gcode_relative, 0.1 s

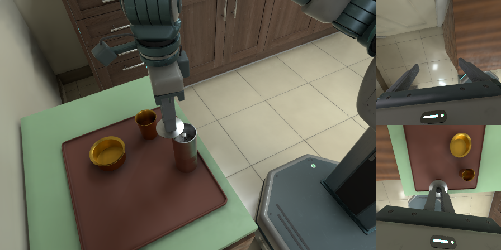R 575 -215 919, 1 0 -100, -17 -99 0, 14. L 702 545 871, 0 0 -100, 0 -100 0, 128. Base. Camera 664 122 1326, -23 -59 -77, -91 41 -4

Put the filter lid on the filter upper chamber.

T1 G91 G1 X-0.6 Y0.0 Z0.7 A0.0 B0.0 C0.0 S6.5
